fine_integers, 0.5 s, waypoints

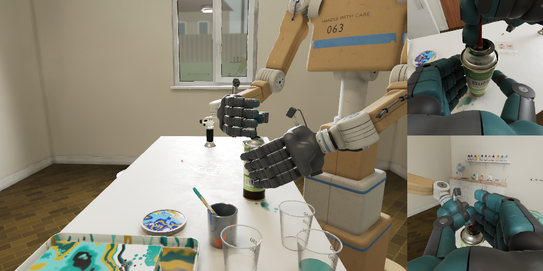R 616 -12 236, 36 93 4, 93 -37 9, 0, tips 0 -10 178, 43 9 183, 14 9 183, -14 9 183, -43 9 183. L 621 12 103, 33 -82 -47, -93 -37 0, 59, tips 0 52 180, 43 -33 183, 14 -33 183, -14 -33 183, -43 -32 183. Camera 1227 492 365, -62 -75 -22, -77 64 -1
61626,-1222,23624,-14176,-10604,-15649,0,0,-1046,17791,4273,867,18310,1424,869,18311,-1424,875,18313,-4273,861,18308,62095,1243,10340,18873,-12852,11410,5877,0,5205,17989,4273,-3251,18347,1424,-3259,18349,-1425,-3250,18347,-4273,-3246,18345

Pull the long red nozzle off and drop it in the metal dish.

61394,-1151,23610,-14187,-11098,-15815,0,0,979,16738,4273,-200,17833,1424,-197,17835,-1424,-195,17835,-4273,-204,17832,62074,1266,10183,18868,-12902,11450,4390,0,3563,17834,4273,-2469,18141,1424,-2476,18143,-1424,-2466,18142,-4273,-2466,18140
